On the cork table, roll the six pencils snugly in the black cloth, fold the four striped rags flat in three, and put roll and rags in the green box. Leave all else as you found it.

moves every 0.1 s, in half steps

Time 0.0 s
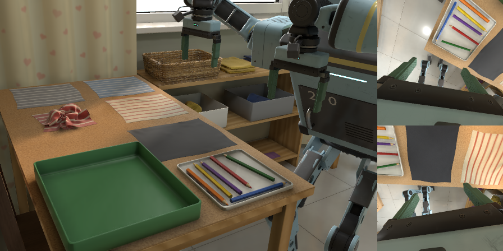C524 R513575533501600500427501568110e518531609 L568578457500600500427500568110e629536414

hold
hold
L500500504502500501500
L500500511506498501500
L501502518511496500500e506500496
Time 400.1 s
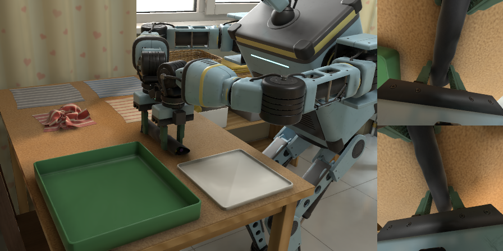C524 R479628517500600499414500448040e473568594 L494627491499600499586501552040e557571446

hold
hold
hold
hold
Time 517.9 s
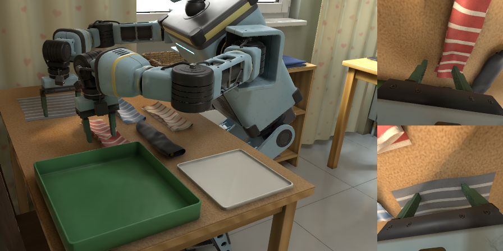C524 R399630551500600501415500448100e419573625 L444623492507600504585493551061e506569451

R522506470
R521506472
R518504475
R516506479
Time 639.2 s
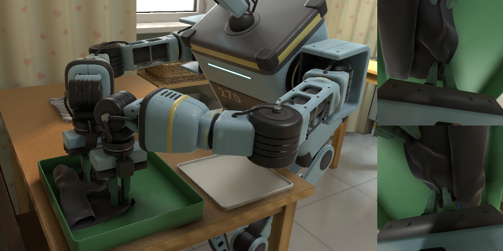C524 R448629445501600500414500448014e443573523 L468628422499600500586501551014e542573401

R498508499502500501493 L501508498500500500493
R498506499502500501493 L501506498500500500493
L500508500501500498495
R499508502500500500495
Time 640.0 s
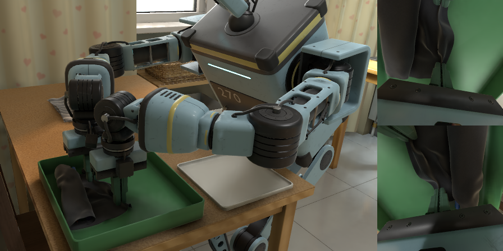C524 R448629445500600500414500448002e444573522 L468628422499600500586501551002e542573401

R500508500
hold
hold
hold
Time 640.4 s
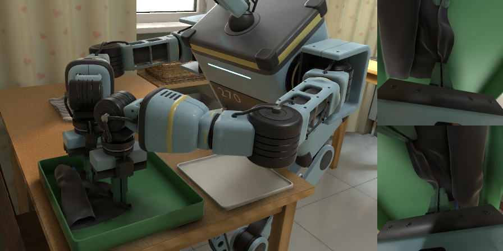C524 R448629445500600500414500448002e444573522 L468628422499600500586501551002e542573401

hold
hold
hold
hold
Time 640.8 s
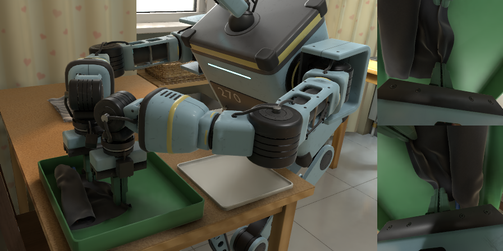C524 R448629445500600500414500448002e444573522 L468628422499600500586501551002e542573401

hold
hold
hold
hold
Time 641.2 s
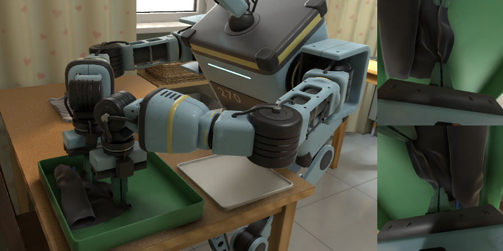C524 R448629445500600500414500448002e444573522 L468628422499600500586501551002e542573401

hold
hold
hold
hold
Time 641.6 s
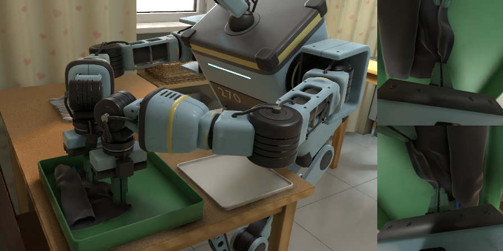C524 R448629445500600500414500448002e444573522 L468628422499600500586501551002e542573401

hold
hold
hold
hold
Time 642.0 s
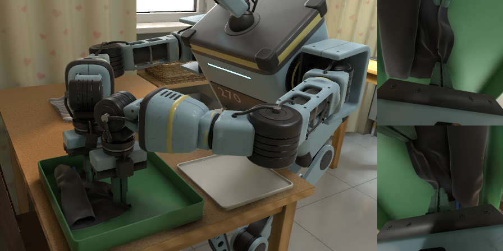C524 R448629445500600500414500448002e444573522 L468628422499600500586501551002e542573401

hold
hold
hold
hold
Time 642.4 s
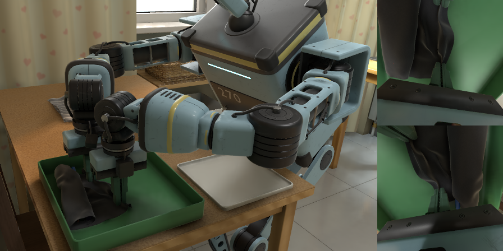C524 R448629445500600500414500448002e444573522 L468628422499600500586501551002e542573401

hold
hold
R497496501500500500500 L496496494499500502500
R497486501499500502500 L490486489
R496478500497500503500 L486478487498500504500
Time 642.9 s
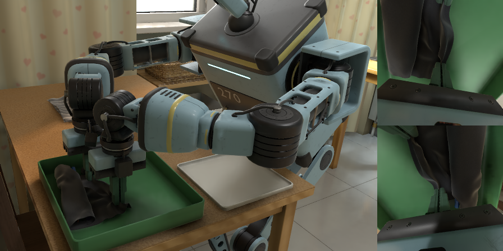C524 R447628445499600500414499448002e443573523 L467627421498600499586502551002e542573401

R496476500496500505500 L487476490496500505500
R496476500 L487476490496500505500
R496476500498500504500 L487476490498500504500
R495478498498500505500 L489478491498500504500
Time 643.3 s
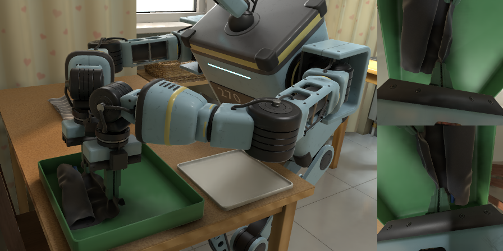C524 R446622445497600498414496448002e442570524 L464622418495600497586505551002e541570402

R495478498498500505500 L489478491498500505500
R495480498498500504500 L488480493496500505500
R491480496498500504500 L486480492496500505500
R490480493498500505500 L486482492
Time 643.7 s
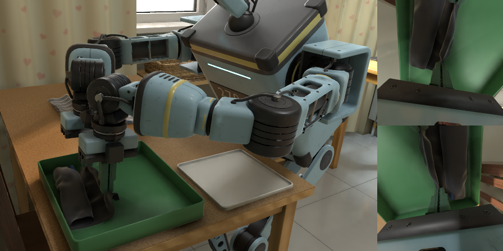C524 R445618445493600496415492448002e442568524 L462617417492600495585510551002e540568402

R488480493496500505500 L488480493498500505500
R488482493496500505500 L488482493498500505500
R486482492498500505500 L488482493498500505500
R486482492498500505500 L489482495496500505500
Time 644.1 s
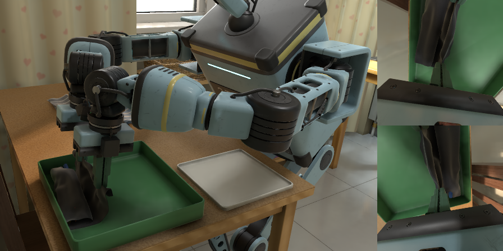C524 R443614443490599494415488449002e443565524 L459613415489599494585513551002e540566402

R488482493498500505500 L489482495496500505500
R490482493496500505500 L491484496498500505500
R493484495496500505500 L493484495498500505500
R495484498498500505500 L495482496498500505500
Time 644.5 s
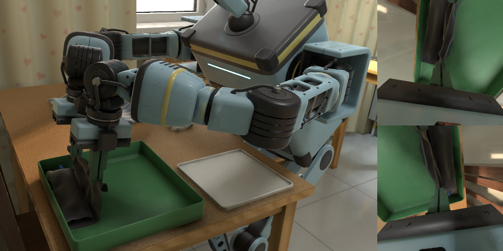C524 R440610441486599491416483449002e443563523 L457609414485598491584518551002e540565403

R495482498498500505500e499482502 L495482498498500505500e503484499
R496480498496500505500 L497482497496500505500
R496480498496500505500 L497480497496500505500
R496480498498500505500 L496480498498500505500
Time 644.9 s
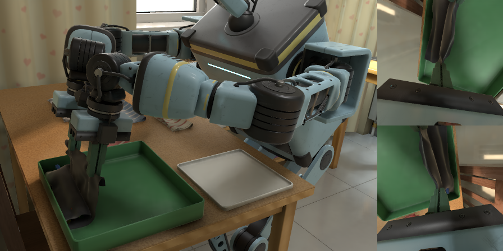C524 R439606441482598489416479449002e442560524 L456605413481597488584522550002e541562402

R496480498498500505500 L496480498498500505500
R497482497498500505500 L496482498
R496484498 L498482499497500503500
R498486499498500504500 L498486499496500505500
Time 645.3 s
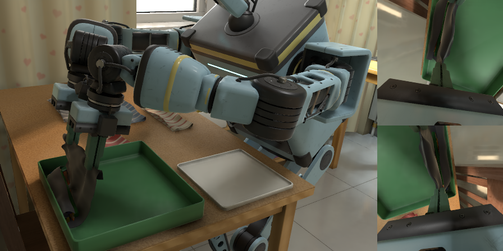C524 R438602441479597487417475450002e443558524 L455601413478597487583526550002e541560402

R498486499497500503500 L499488497
R498490499497500503500 L499490497499500502500
R500494500 L498494499499500502500
R500498500
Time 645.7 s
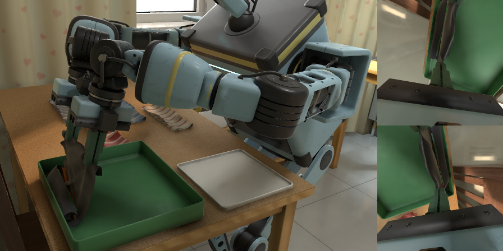C524 R438600440477596485418473450002e442557525 L455599413476596485582528549002e541559402

hold
hold
hold
hold
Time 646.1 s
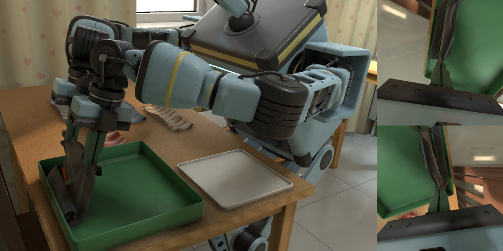C524 R438600440477596485418473450002e442557525 L455599413476596485582528549002e541559402

hold
hold
hold
hold
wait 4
